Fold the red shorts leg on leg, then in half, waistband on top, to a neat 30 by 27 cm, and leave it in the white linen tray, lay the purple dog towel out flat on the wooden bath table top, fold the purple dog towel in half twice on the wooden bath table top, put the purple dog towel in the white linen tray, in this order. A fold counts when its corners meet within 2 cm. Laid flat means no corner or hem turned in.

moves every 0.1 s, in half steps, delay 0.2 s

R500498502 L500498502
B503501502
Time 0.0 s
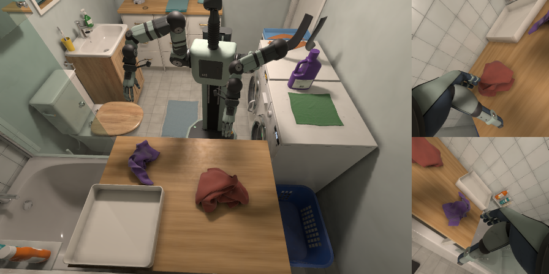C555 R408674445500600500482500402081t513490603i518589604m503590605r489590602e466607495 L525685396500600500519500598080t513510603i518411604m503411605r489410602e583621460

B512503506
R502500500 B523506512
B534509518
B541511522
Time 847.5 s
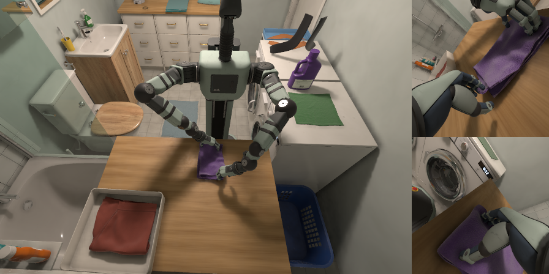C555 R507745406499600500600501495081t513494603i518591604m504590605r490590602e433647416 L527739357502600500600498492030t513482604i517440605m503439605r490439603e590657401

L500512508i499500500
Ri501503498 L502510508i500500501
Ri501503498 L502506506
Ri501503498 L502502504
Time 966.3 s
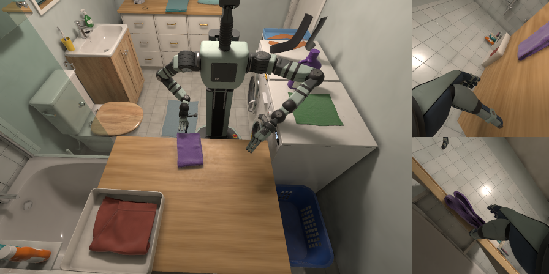C555 R466755441501558419501418442074t518534604i521616586m503623591r486617587e427711532 L563717389469590470565543563080t512510603i518411604m503411606r490410602e646663463

hold
R500500498
R500500492
R502500488
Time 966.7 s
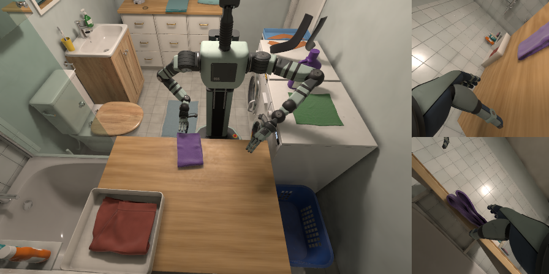C555 R466755440501558419501419442074t518534604i521616586m503623591r486617587e427712532 L563717389469590470565543563080t512510603i518411604m503411606r490410602e646663463

R501502484
R501504482
R501502478
R501500476
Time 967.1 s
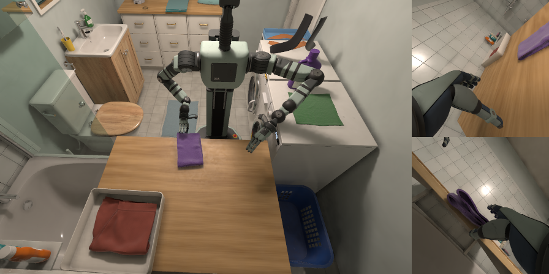C555 R466756437501558419501419442074t518534604i521616586m503623591r486617587e428713531 L563717389469590470565543563080t512510603i518411604m503411606r490410602e646663463

R501500478
R499498476
R499496474
R501496480
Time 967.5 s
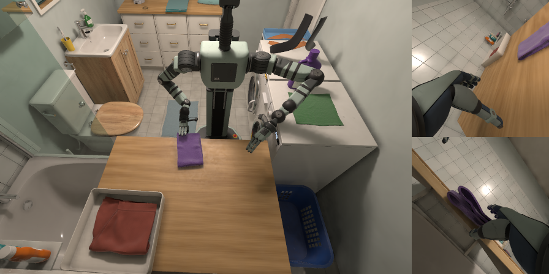C555 R467756431501558419501419442074t518534604i521616586m503623591r486617587e428715527 L563717389469590470565543563080t512510603i518411604m503411606r490410602e646663463

R502492488
R500482494t500498500
R498472496t499491501
R498470496t498488501
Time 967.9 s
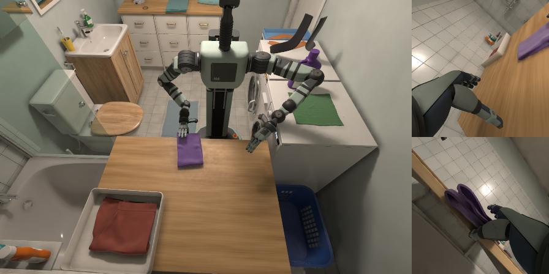C555 R467754428501558419501419442078t518529605i521616586m503623591r486617587e428716526 L563717389469590470565543563080t512510603i518411604m503411606r490410602e646663463

R500472498t502485500
R500476500t511482498
R500480502t509484498
R498484502
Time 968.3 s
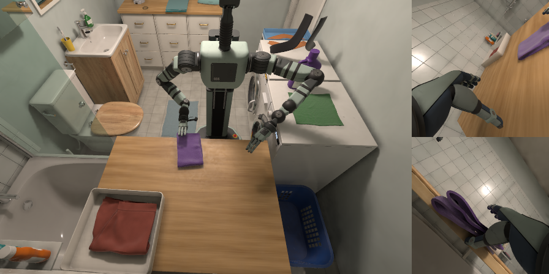C555 R467749427501558419500419442081t520513606i521616586m503623591r486617587e426714526 L563717389469590470565543563080t512510603i518411604m503411606r490410602e646663463

R498488502
hold
hold
hold
